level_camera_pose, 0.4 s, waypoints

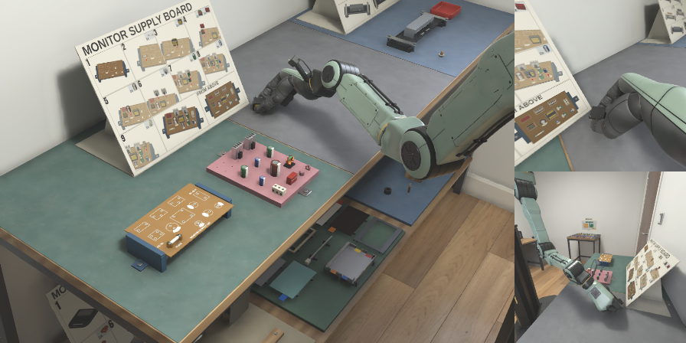R 59 857 1464, -70 71 -1, 2 3 100, 9, tips 20 36 148, 21 76 150, 8 52 80, -13 50 71. Camera 876, 3 59 81, 100 -6 0
R515714616430571499502503600009t500500500i500500500m500500500r500500500

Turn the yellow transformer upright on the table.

R515710615436577498500503600000t501514496i502485496m500501497r500501497
